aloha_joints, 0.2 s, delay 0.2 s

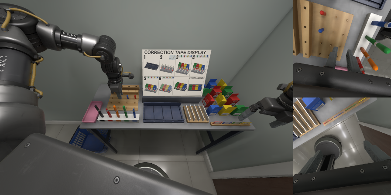R joints -39 135 32 120 -59 21 153, 447 -384 210, 0 0 -100, 0 -100 0, 110. L joints 115 40 -121 117 -68 11 90, 475 290 141, -1 -1 -100, -96 -29 1, 25. Torso joints 754. Camera 127 22 597, 63 18 -76, 27 -96 0
[2.005, 0.692, -2.117, 2.034, -1.193, 0.191, 1.577, 0.22, -0.676, 2.355, 0.562, 2.092, -1.033, 0.368, 2.666, 1.00, 0.754]

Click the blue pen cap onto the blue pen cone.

[1.837, 0.589, -2.154, 1.663, -1.119, 0.180, 1.322, 0.22, -0.675, 2.353, 0.562, 2.093, -1.033, 0.368, 2.666, 1.00, 0.755]
